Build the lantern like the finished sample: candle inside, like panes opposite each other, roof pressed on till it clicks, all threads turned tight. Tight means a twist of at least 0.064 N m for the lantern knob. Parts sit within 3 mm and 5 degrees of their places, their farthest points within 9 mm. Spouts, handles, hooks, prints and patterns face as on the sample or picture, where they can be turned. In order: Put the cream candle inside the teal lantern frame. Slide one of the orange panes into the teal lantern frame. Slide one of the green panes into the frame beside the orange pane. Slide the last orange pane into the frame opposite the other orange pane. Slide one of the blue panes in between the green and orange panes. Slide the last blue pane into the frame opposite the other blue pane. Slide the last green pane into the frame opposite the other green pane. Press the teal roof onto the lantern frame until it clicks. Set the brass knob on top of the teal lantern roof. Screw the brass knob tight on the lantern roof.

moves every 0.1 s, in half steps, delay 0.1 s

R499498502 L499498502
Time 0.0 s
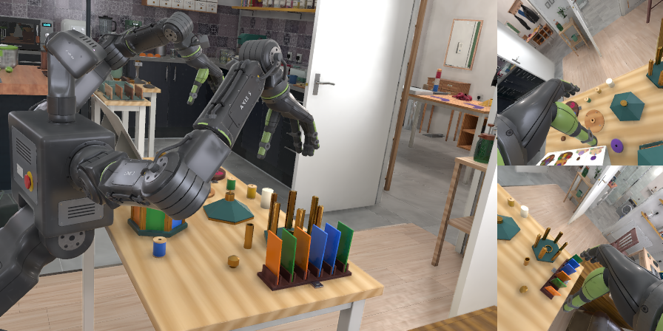C517 R521564492500600500577500564096t515488623i521606624m504606625r487607622l472604602e473565429 L472556587501600500424500435096t515512623i521394624m504394625r487393622l472396602e394531617

L499500502
hold
Re506506499 Le501494503
R497500501e510508499 Le501488506
Re510510499 Le503486507
Re513512501 Le503486507
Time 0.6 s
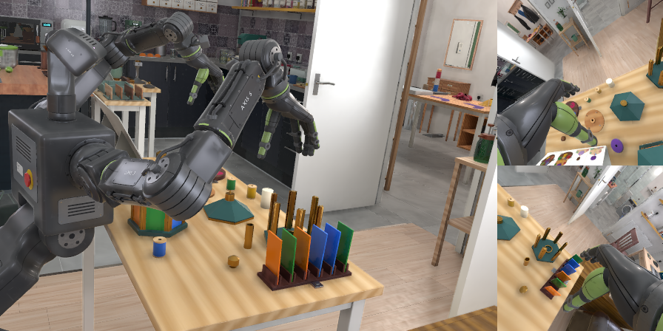C517 R521564492500600500577500564096t515488623i521606624m504606625r487607622l472604602e474566429 L472556587501600500424500435096t515512623i521394624m504394625r487393622l472396602e394529617

Re515512502 Le502482508
Re518516505 Le502480508
R499500502e522520509 L497500501e504478509
R500500500e526526514 L497502501e505476510
Re529528521 Le505474510
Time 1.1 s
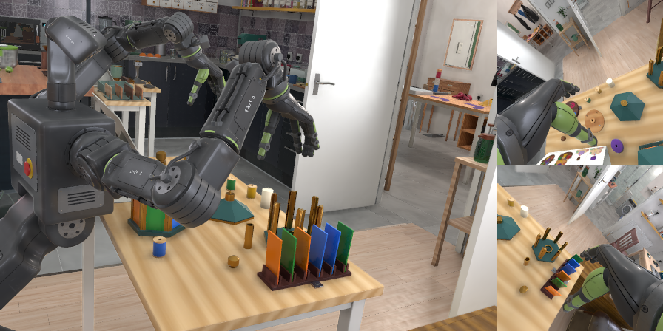C517 R521564492500600501577500564096t515488623i521606624m504606625r487607622l472604602e478569430 L472556587501600500424501435096t515512623i521394624m504394625r487393622l472396602e394525620

Re527530524 Le505474510
Re523526527 Le505472510
R497500501e519524526 Le506472509
Re513520525 Le506472509
Re506512520 Le507472507
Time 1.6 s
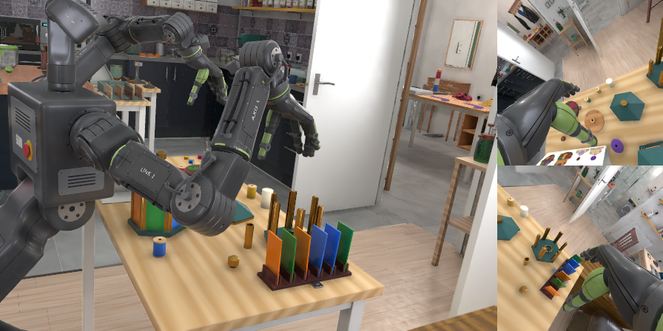C517 R521564492500600501577499564096t515488623i521606624m504606625r487607622l472604602e485576437 L472556587501600500424501435096t515512623i521394624m504394625r487393622l472396602e395517623

Re499506513 Le507472507
Re495502508 Le509474508
Re493500507 Le509474508
Re490500508 Le508472505
Re489502510 Le508472505
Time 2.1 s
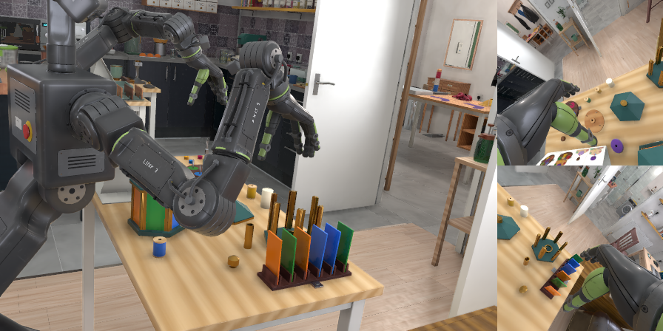C517 R521564492500600501577499564096t515488623i521606624m504606625r487607622l472604602e484578440 L472556587501600500423501436096t515512623i521394624m504394625r487393622l472396602e397510626

Re490502512 Le508474505
Re488500511 Le510476504
Re487498509 Le510476504
R497496501e486496508 L497496501e510476504
Re486496508 Le510478504
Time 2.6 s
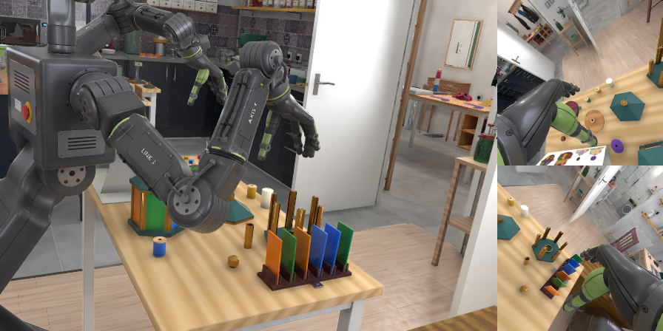C517 R521564492500600501577500564096t515488623i521606624m504606625r487607622l472604602e481578443 L472556587501600500423501436096t515512623i521394624m504394625r487393622l472396602e399503627

Re487496506 Le508482503
Re491498504 Le507488500
Re493496503 L496496500e506492499
Le504494500
hold
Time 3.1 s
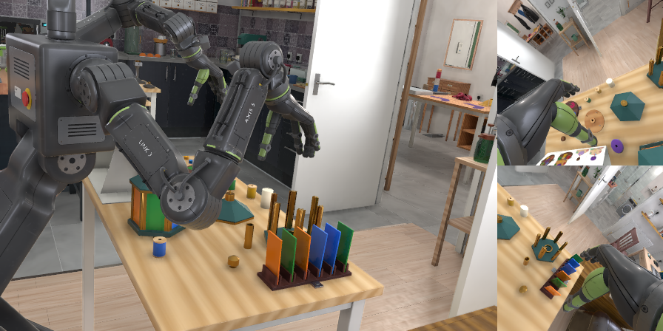C517 R521564492500600501577500564096t515488623i521606624m504606625r487607622l472604602e478578444 L472556587501600500423500436096t515512623i521394624m504394625r487393622l472396602e400499628

hold
R497496501
hold
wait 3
Li501500500r500508501l500501501
Li502500500m501500500r500538496l502520507
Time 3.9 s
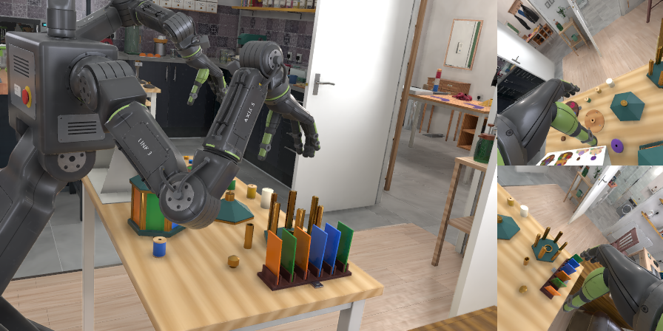C517 R521564492500600501577499564096t515488623i521606624m504606625r487607622l472604602e477578444 L472556587501600500423500436096t515512623i521394624m504394625r487393622l472396602e400498628

Lm502500500r502563471l505552499
Li502500500r502555450l507563472
Lr502529451l505543452
Lr501506471
Ll500500480
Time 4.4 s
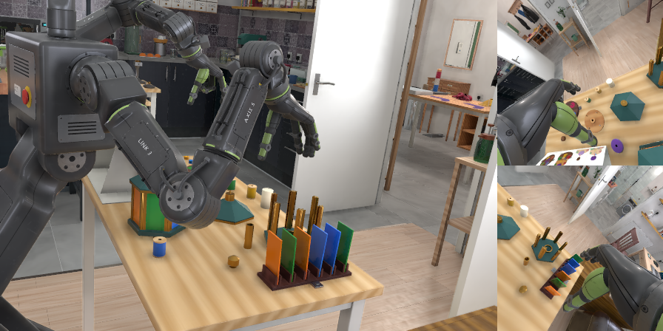C517 R521564492500600501577499564096t515488623i521606624m504606625r487607622l472604602e477578444 L472556587501600500423500436096t515512623i524395624m506394625r490460577l479461580e400498628

Lr501499497
Lr500500498l501500498 B500498497
B499493488
B497484475
R499500494500500500500 B496476462
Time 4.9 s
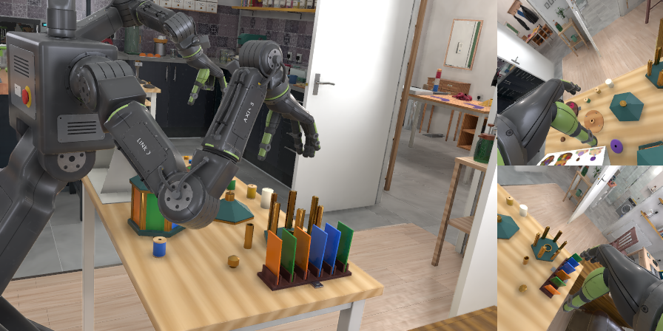C517 R521564490500600500578500563096t515488623i521606624m504606625r487607622l472604602e477578442 L473556586501600500423500437096t515512623i524395624m506394625r490460566l479461560e402498627

B494469451
B492463442
B491458434
R497496498 B491454428
B490453425
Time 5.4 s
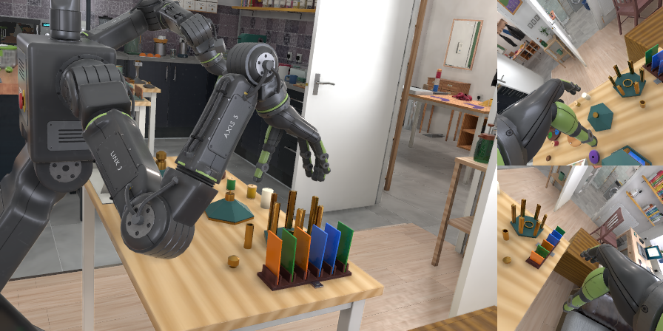C517 R519564448500600500588500547096t515488623i521606624m504606625r487607622l472604602e467578410 L491556551501600500412500453096t515512623i524395624m506394625r490460566l479461560e429498606

B489452424
B490453425
B491456429
L497498505 B491460435
B492465444
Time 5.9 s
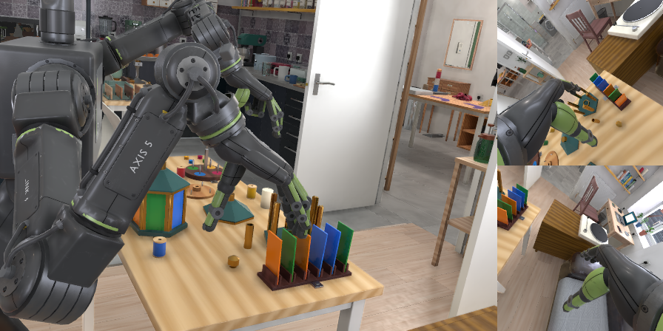C517 R503564389500600501598500520096t515488623i521606624m504606625r487607622l472604602e442577368 L504556496501600500402500479096t515512623i524395624m506394625r490460566l479461560e460498567

B494470454
B496478465
B498486477
B499494490
hold
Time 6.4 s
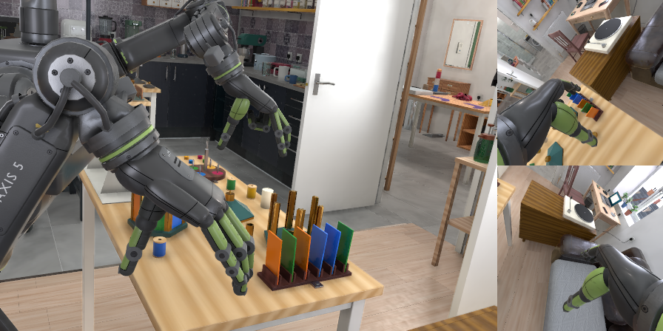C517 R485564359500600501600500504096t515488623i521606624m504606625r487607622l472604602e422577347 L504556464501600500400501495096t515512623i524395624m506394625r490460566l479461560e472498542

hold
hold
hold
hold
hold
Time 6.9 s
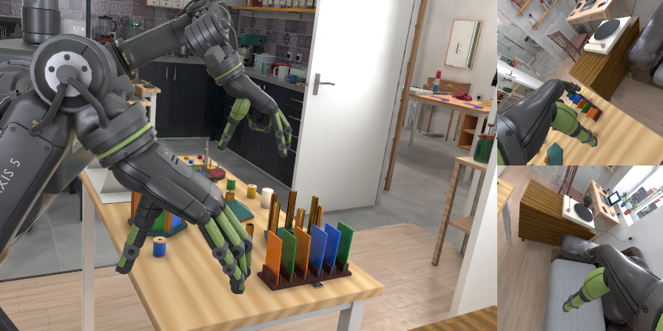C517 R485564359500600500600500504096t515488623i521606624m504606625r487607622l472604602e422577347 L504556465500600499400500495096t515512623i524395624m506394625r490460566l479461560e472498541

hold
hold
hold
L500506519t500496501i500506501m500505500
L503514540t500488501i500515501m500512500
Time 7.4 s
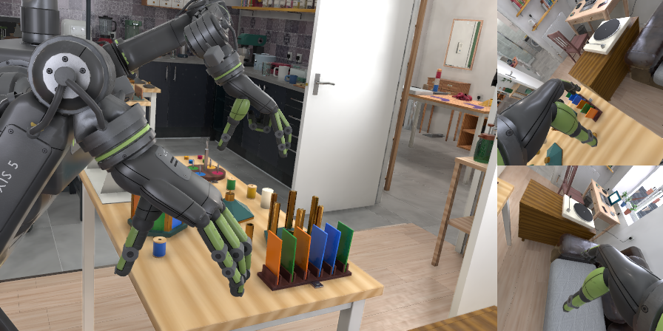C517 R485564359500600500600500504096t515488623i521606624m504606625r487607622l472604602e422577347 L504556464501600500400500495096t515512623i524395624m506394625r490460566l479461560e472498541

L508528574t500489501i500514501m500512500
L512540605500502500500t500487500i500511500m500512500
L514546620t500488500i500511500m500512500e469538606
L514548624t500487500i500511500m500512500e457538605
L513548622t500487500i500510500m500512500e449542600
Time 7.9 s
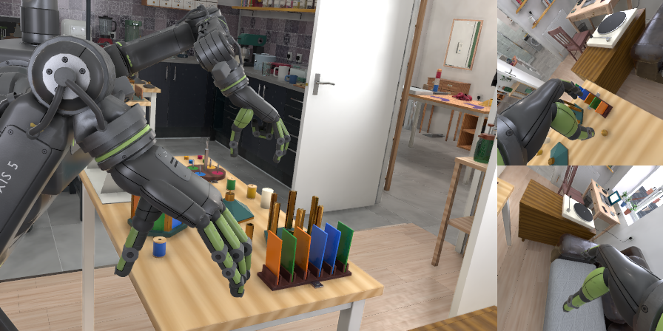C517 R485564359500600500600500504096t515488623i521606624m504606625r487607622l472604602e422577347 L507564485500600499400500496069t515496624i524413626m506410625r490460566l479461560e467506561

L514548620500502500500t500494500i500501500m500502500
L514548620t501479497i499509499m500509498r500499498l500500498
L516548621t500499500i500502500m500502500r500499500l500500499
L516548621500502500500t501483497i499512498m500512498r500499499l500500498e428546566
L515548623t499507501i500498500m500500501r500500501l500500501e423540558
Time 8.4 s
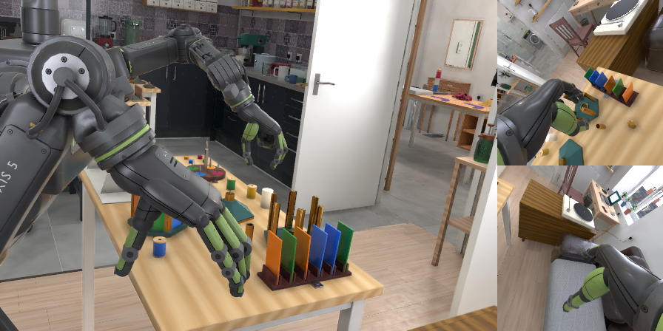C517 R485564359500600500600500504096t515488623i521606624m504606625r487607622l472604602e422577347 L512578518500600500400500497036t516476623i523425625m506423624r490460565l479461559e451519586

L515546623e428538547
L516548621e433538538
L516548621e441534529
L516548621500502500500t500502500e451528521
L516548621e460518515
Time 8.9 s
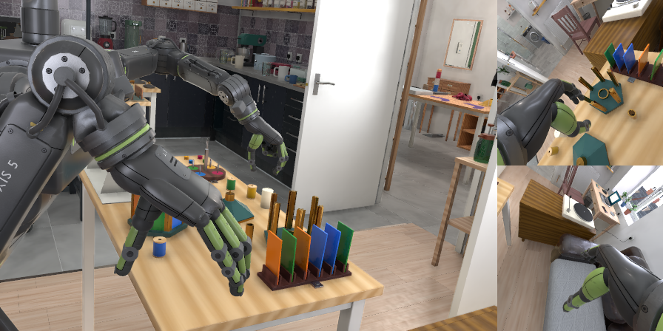C517 R485564359500600500600500504096t515488623i521606624m504606625r487607622l472604602e422577347 L517592551500600500400500498043t515482624i523424625m506424625r490460566l478461559e432530598

L516550621
L515550618
L515552618501502498500
L516554614
L514552606
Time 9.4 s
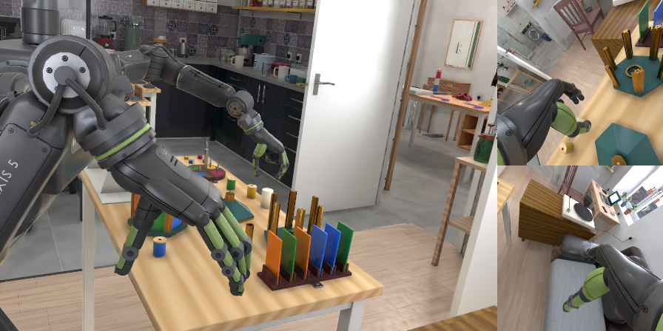C517 R485564359500600500600500504096t515488623i521606624m504606625r487607622l472604602e422577347 L521606584499600499400499500044t515483624i523423625m506424625r490460566l478461559e426535600

L510542575
L506530544
L502514520
L500502504501500498500
hold
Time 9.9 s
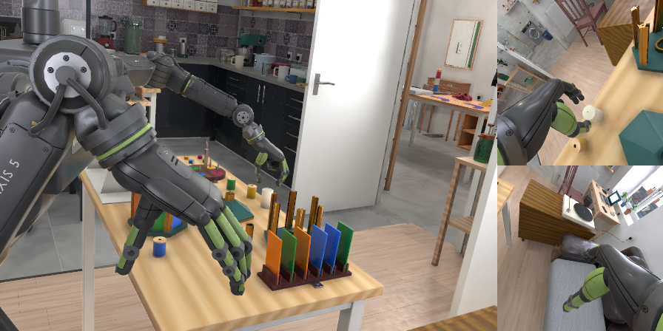C517 R485564359500600500600500504096t515488623i521606624m504606625r487607622l472604602e422577347 L524617601499600500400499500044t515483624i523423625m506424625r490460566l478461559e430539599

L497498498
hold
L497508498
L497516498e508498498
L497524498
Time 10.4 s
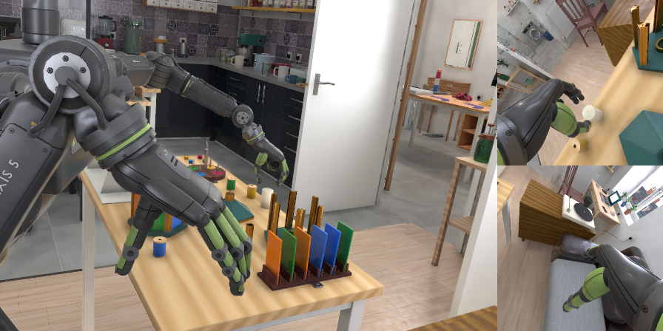C517 R485564359500600500600500504096t515488623i521606624m504606625r487607622l472604602e422577347 L524617601500600500400500500044t515483624i523423625m506424625r490460566l478461559e430539599

L498526499
L497528498
L498520499t500495500i500504500m500505500
L497510501
L497504501i500504500m500505500
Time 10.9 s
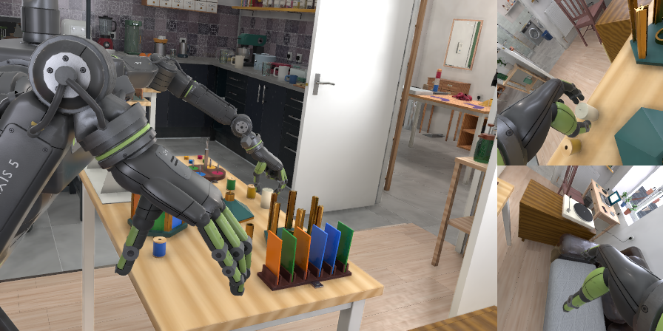C517 R485564359500600500600500504096t515488623i521606624m504606625r487607622l472604602e422577347 L524624601500600500400500500043t515483624i523424625m506424625r490460566l478461559e433541598

L498502499t500496500i500504500m500505500
Lt500496500i500504500m500505500
Li500504500m500505500
Lt500501500i500504500m501500500
Lt500499500i501500500m500501500
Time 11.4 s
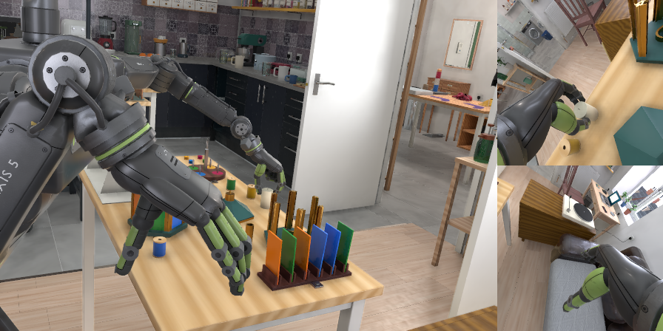C517 R485564359500600500600500504096t515488623i521606624m504606625r487607622l472604602e422577347 L524626601500600500400500500032t515478624i523430625m506431626r490460566l478461559e433541598

Lt501492499i500502500m500504499l501500499
Lt501485497i499504499m500507498r500500497l501500497
Lt502481495i499508498m500509496
Lr500500497
L497496501i499509498m500510497r500500497l501499497
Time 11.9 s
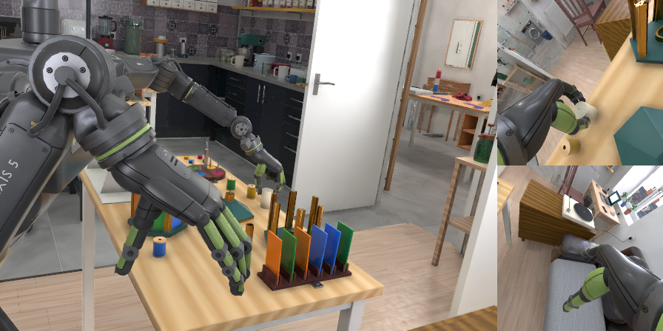C517 R485564359500600500600500504096t515488623i521606624m504606625r487607622l472604602e422577347 L524626601500600500400500500029t515476624i523431625m506432626r490460564l479461557e433541598

Lt501483496
Lr500500497
Lr500500497l500500498
hold
L498488499r500499497l500500498
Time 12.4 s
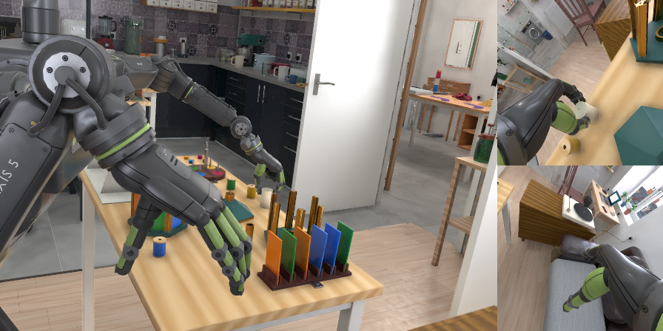C517 R485564359500600500600500504096t515488623i521606624m504606625r487607622l472604602e422577347 L524625601500600500400500500029t515476624i524432625m507432626r490460560l479460554e433541598

L498472499
L498446496
L499420494r500499499l500499499
L504404479
L510404454e490468501
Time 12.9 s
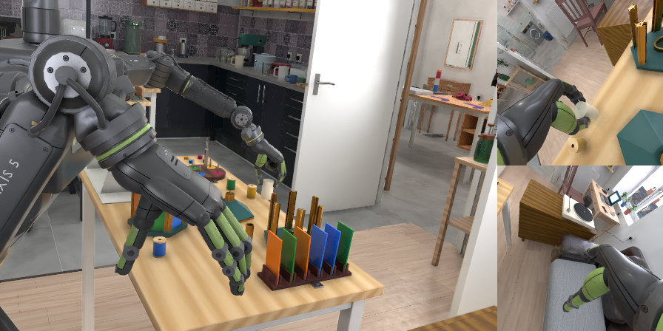C517 R485564359500600500600500504096t515488623i521606624m504606625r487607622l472604602e422577347 L524615600500600500400500500029t515476624i524432625m507432626r490459557l479460552e429538600

L515416427500498500500r499499499l500499499
L521430402
L525442393499496502500
L525448388
L526456387500496500500
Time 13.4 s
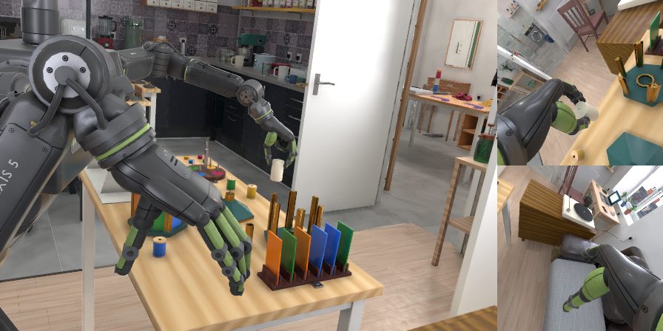C517 R485564359500600500600500504096t515488623i521606624m504606625r487607622l472604602e422577347 L529594580500600500400500498029t515476624i524432625m507432626r490458556l478458551e431531598

L527468382500496500500e563470467
L527484382500496500500e572470458
L526498384500496500500e573476451
L522518401
L514538429500498500500
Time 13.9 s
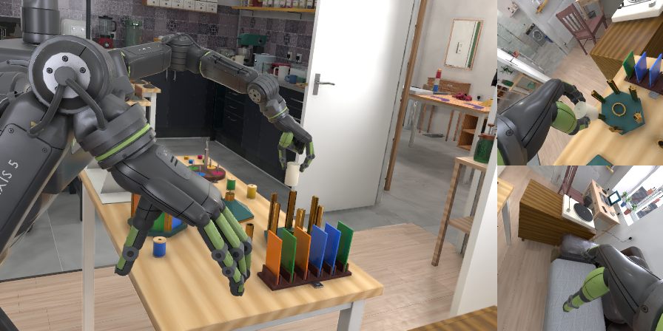C517 R485564359500600500600500504096t515488623i521606624m504606625r487607622l472604602e422577347 L536588549500600500400500494029t515476624i524432625m507432626r490458556l478458551e448524589

L507556462
L502566485
L498572499
L497572501
L497562501498500499500e513526491
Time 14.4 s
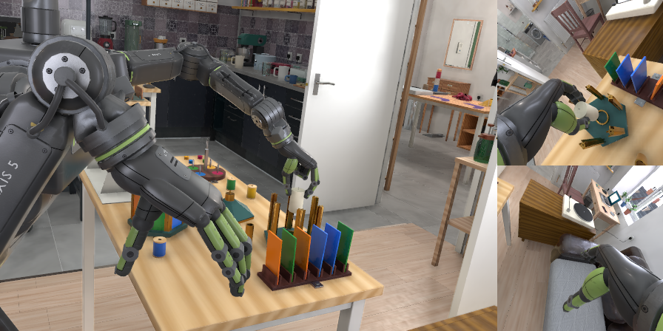C517 R485564359500600500600500504096t515488623i521606624m504606625r487607622l472604602e422577347 L539603538500600500400500493029t515476624i524432625m507432626r490458556l478458551e458530583

L499548502
L499530502
L497512501
hold
L496498502
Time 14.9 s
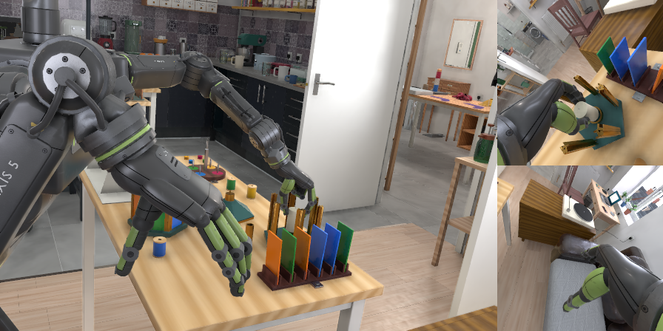C517 R485564359500600500600500504096t515488623i521606624m504606625r487607622l472604602e422577347 L539615537500600500400500494029t515476624i524432625m507432626r490458556l478458551e460535581

hold
L499498502
hold
L497500501501500498500
L497502501500500496500
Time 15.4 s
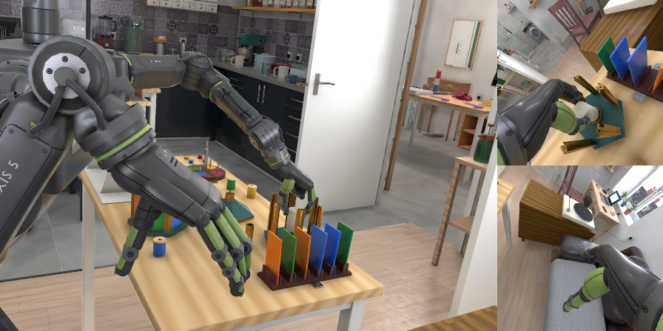C517 R485564359500600500600500504096t515488623i521606624m504606625r487607622l472604602e422577347 L539615538500600500400500494029t515476624i524432625m507432626r490458556l478458551e460535581

L497506501500500496500
L497508501
L497510501
L499510502
L499508502
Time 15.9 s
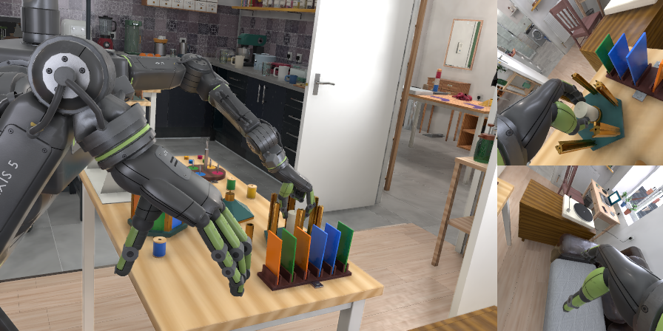C517 R485564359500600500600500504096t515488623i521606624m504606625r487607622l472604602e422577347 L539618538502600500400502494029t515476624i524432625m507432626r490458556l478458551e459537581

L499508502t502482496m499510496r500499500
L499510502
L497510501
L497508501
hold
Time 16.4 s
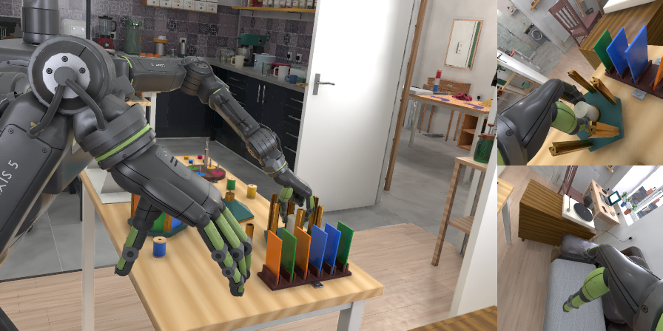C517 R485564359500600500600500504096t515488623i521606624m504606625r487607622l472604602e422577347 L539621538502600500400502494029t516476624i524432625m506433625r490457556l478458551e460538581

hold
hold
Lt501488498i499505499m500506498
Lt500497500i500501500m500502500
Lt500501500i500498500m500498500
Lt500503500i500496500m500496500
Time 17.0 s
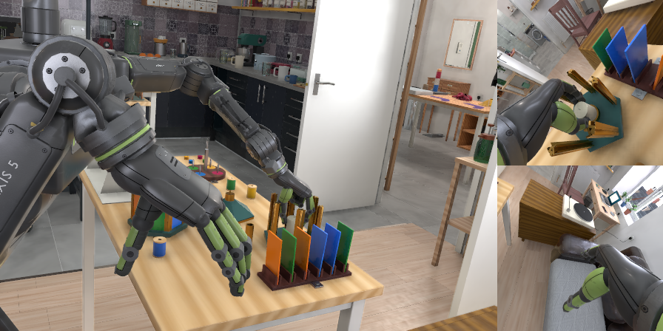C517 R485564359500600500600500504096t515488623i521606624m504606625r487607622l472604602e422577347 L539621538502600500400502494030t516477625i524431626m506432626r490457556l478458551e460539581

Lt500506500i500493500m500492500r500500501l500500501
Lt500507500i500493500m500492500r500502503l500501504
Lt500504500i500496500m500495500r500503504l501503504
Lr500502507l500501504
Lt500499500
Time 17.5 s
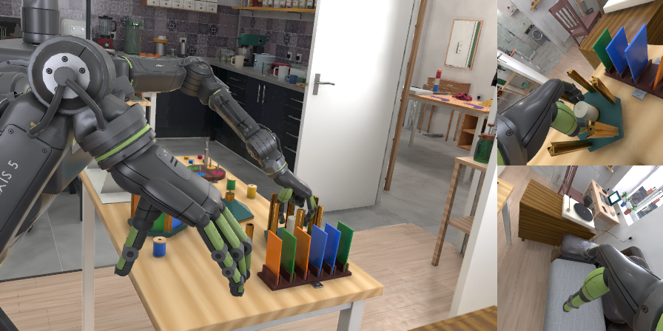C517 R485564359500600500600500504096t515488623i521606624m504606625r487607622l472604602e422577347 L539621538502600500400502494045t515484625i524423626m506423626r490459559l478460554e460539581

Lr500500504l500500502
L497492501r500500502l501500502
L497476501r500500502
L499450502l501500502e495472504
L499414502l500500502e486452510
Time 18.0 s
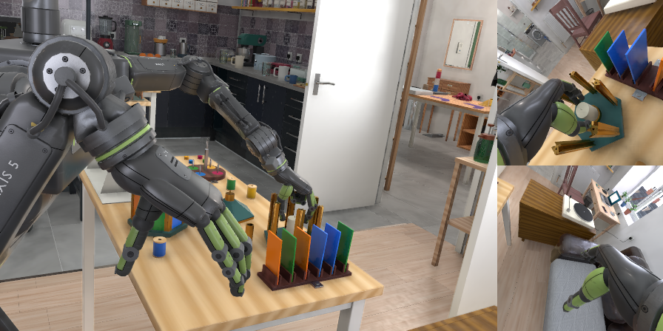C517 R485564359500600500600500504096t515488623i521606624m504606625r487607622l472604602e422577347 L539618538502600500400502493044t515483625i524424626m506423626r490460565l478460557e460538581

L495394490500498500500t500491500i500509500m500509500l500501502e490448505
L483412459499490502500t500487500i500512500m500513500e503458492
L474440425499484502500t500487500i500513500m500513500e526468469
L468472397501478503500t500496499i500503499m500502499e547480447
L464492381501474503500t500499499i500502499m500502499e563492426
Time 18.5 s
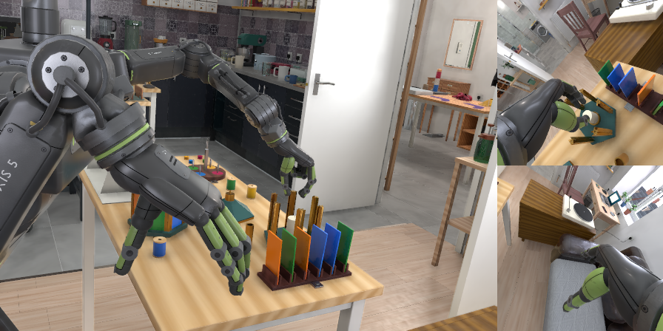C517 R485563359500600500600500504096t515488623i521606624m504606625r487607622l472604602e422577347 L535597526502600500401502485020t515471625i524436626m506436626r490460566l478461559e460526580

L458504375501472503500t500497499i500503500m500503499e567500412
L457506376502472501500t500490497i499507499m500507498r500500498l501500498e566502400
L460510380500470500500t501484495i499509498m500509497r500500497e560508389
L466514393499472502500t500502500i500499500m500499500r500500501l501500500e549514392
L475520427499484502500t500501501i500500501m500499501r500500501e530514422
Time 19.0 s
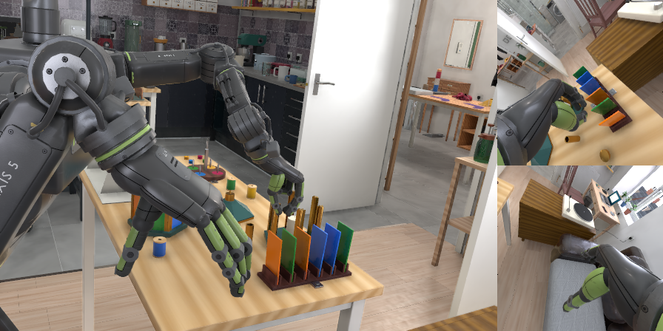C517 R485564359500600500600500504096t515488623i521606624m504606625r487607622l472604602e422577347 L525599493501600500409501459002t516460621i523443624m506443623r490460564l479461558e477526556

L486518463499494502500t499510503i501496501m500496502r500500502l500500502
L493510489500498500500t500499500i500501500m500502500r500500499l500499500
Lt499502501i500498500m500499501r500500501l500500501
hold
Lr500500501
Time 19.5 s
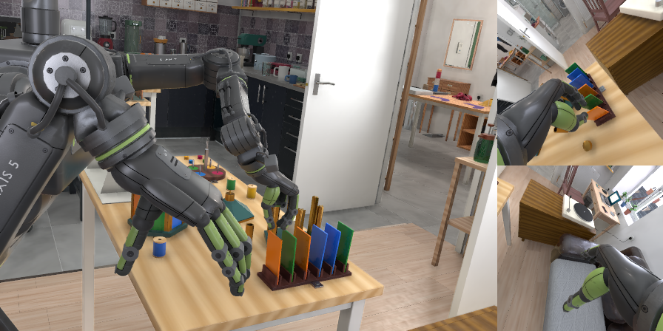C517 R485564359500600500600500504096t515488623i521606624m504606625r487607622l472604602e422577347 L522602485500600500411500454011t515466623i523440625m506440625r490460566l479461559e481529544

L499502502
L499514502500496500500
L496526502500494500500
L496532502
L498526503
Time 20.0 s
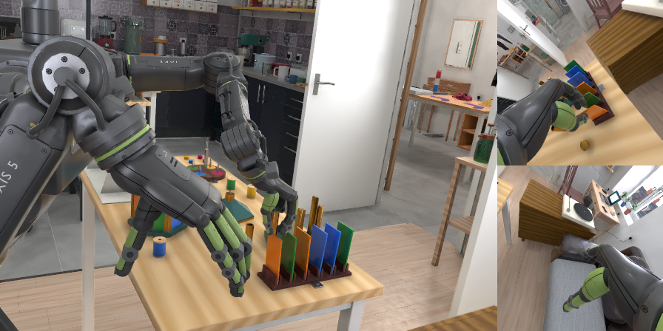C517 R485564359500600500600500504096t515488623i521606624m504606625r487607622l472604602e422577347 L522606485500600500412500452014t515467624i523438625m506439625r490460566l479461560e481531543

L498514503
L499502502
hold
hold
L499498502t500496500i500504500m500505500
L501500503
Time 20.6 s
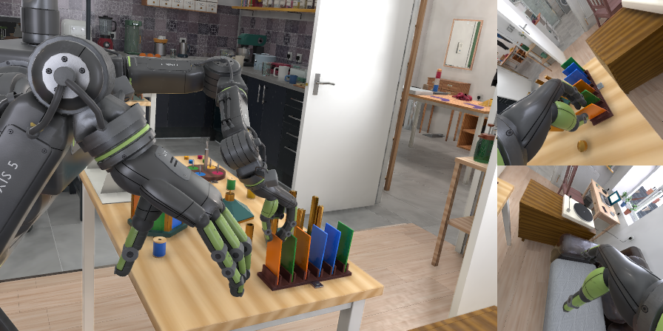C517 R485564359500600500600500504096t515488623i521606624m504606625r487607622l472604602e422577347 L522609485500600500412500452014t515467624i523438625m506439625r490460566l479461560e482533543

L501502503t500496500i500504500m500505500
L500502504t500496500i500504500m500505500
L500500504t500496500i500504500m500505500
L501496503i500504500m500505500
Lt500501500i500505500m500500499
